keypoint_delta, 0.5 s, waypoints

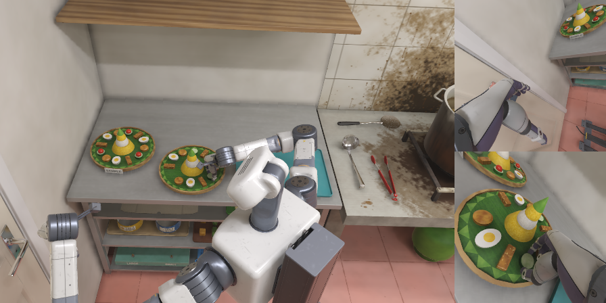R -22 1234 1168, 0 100 0, -43 0 90, 20, tips 15 21 124, 15 68 125, 7 44 66, -10 41 59, -22 40 54. L -452 1023 669, 0 100 0, 72 0 -70, 96, tips 15 12 123, 21 -106 124, 4 -106 125, -13 -107 122, -28 -104 102. Base. Camera 1268, 3 68 73, 100 -4 0

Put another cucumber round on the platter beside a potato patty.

R500500500503500496499500504t500497500i500503500m500500500r500500500l500500500 B500500500
